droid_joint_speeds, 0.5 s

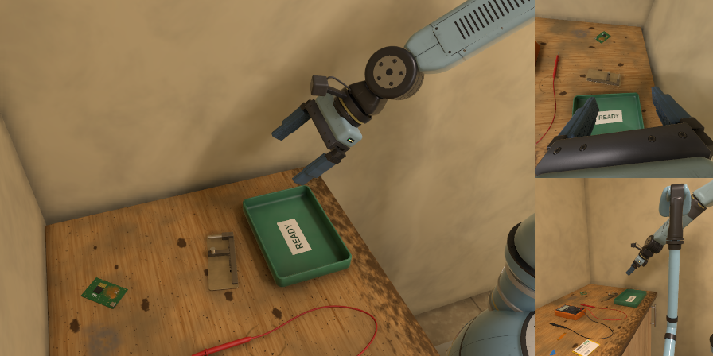R joints -18 -1 50 129 41 8 111, 350 535 1098, 19 69 -70, 96 3 29, 91. Camera -290 813 1652, 71 -26 -66, -34 -94 1

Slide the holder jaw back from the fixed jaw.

[-0.42, 0.09, -0.34, -0.01, -0.56, -0.15, 0.63, 0.03]
